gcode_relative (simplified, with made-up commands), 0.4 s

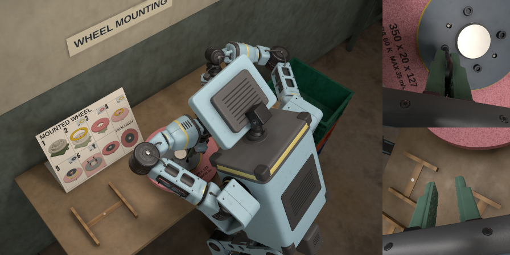R 423 -183 203, -36 41 -84, 88 46 -16, 24. L 348 82 158, 16 21 -96, 80 -61 0, 6. Base. Camera -182 931 1733, 31 -49 -81, -79 -61 6

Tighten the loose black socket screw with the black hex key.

T2 G91 G1 X-0.9 Y1.2 Z0.0 A-0.1 B0.2 C-8.6 S0.0
